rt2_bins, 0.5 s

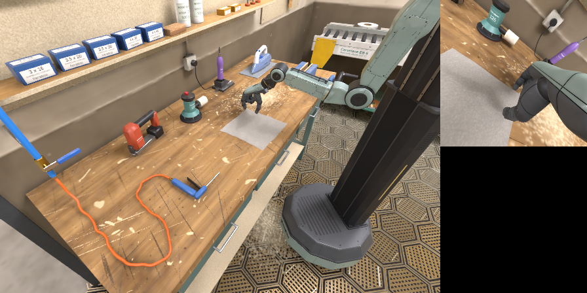R 502 -323 941, 0 0 -100, 68 -73 0, 35, tips 20 19 149, 20 93 150, 8 52 89, -14 48 79. Camera 812 665 1593, -10 -73 -67, -99 16 -3

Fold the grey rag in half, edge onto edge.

0 128 128 115 128 128 128 174 128 128 128 128 128 128 128 128 128 128 128 128
